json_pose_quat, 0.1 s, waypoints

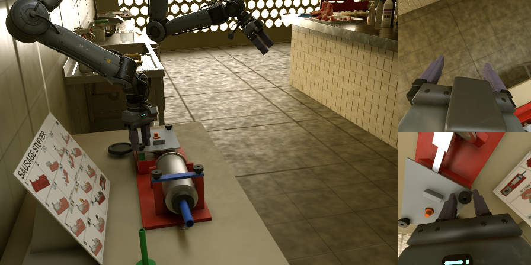R 150 -296 119, 0 0 -100, -34 -94 0, 39. L 466 275 347, 64 6 -77, -3 -99 -10, 94. Base. Camera 748 -1402 643, -31 88 -37, 95 32 -4
{"right": {"position": [0.150, -0.296, 0.119], "rotation": [0.000, 0.985, -0.174, 0.001], "gripper": 0.039}, "left": {"position": [0.466, 0.275, 0.347], "rotation": [0.041, -0.939, 0.032, -0.339], "gripper": 0.094}, "base": [0.000, 0.000, 0.000]}

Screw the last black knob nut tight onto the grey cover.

{"right": {"position": [0.150, -0.296, 0.120], "rotation": [0.001, 0.982, -0.188, 0.001]}, "left": {"rotation": [0.044, -0.941, 0.029, -0.335]}}
